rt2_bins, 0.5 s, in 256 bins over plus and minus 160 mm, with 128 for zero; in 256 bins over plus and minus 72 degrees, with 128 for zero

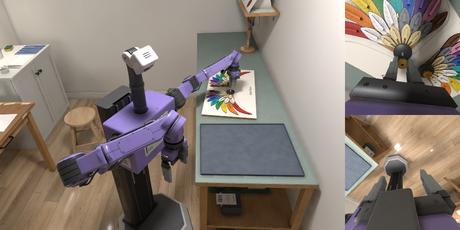R 377 -196 1151, 0 0 -100, 0 -100 0, 94. L 166 800 930, 0 0 -100, -79 62 0, 26. Base. Camera 785 -734 1893, -49 64 -59, 82 56 -6

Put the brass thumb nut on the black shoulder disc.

0 128 128 128 128 128 128 0 125 123 120 128 128 128 254 128 128 128
